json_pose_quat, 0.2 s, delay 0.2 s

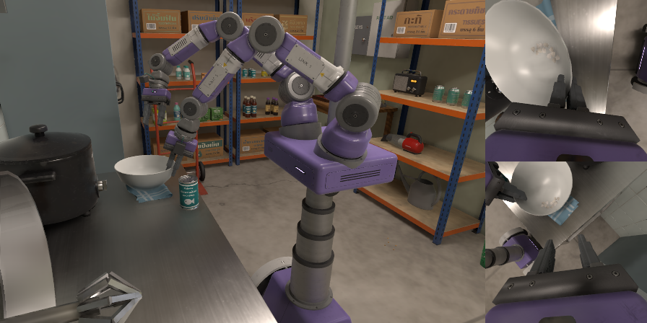R 540 -324 169, 26 42 -87, 85 -53 0, 46. L 521 -99 59, 35 -12 -93, -88 28 -37, 10. Camera 679 911 480, -35 -86 -36, -93 37 2
{"right": {"position": [0.540, -0.324, 0.169], "rotation": [0.125, -0.844, -0.469, -0.226], "gripper": 0.046}, "left": {"position": [0.521, -0.099, 0.059], "rotation": [0.111, -0.578, 0.794, -0.154], "gripper": 0.010}}

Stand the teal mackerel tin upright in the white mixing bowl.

{"left": {"position": [0.517, -0.097, 0.070], "gripper": 0.072}}
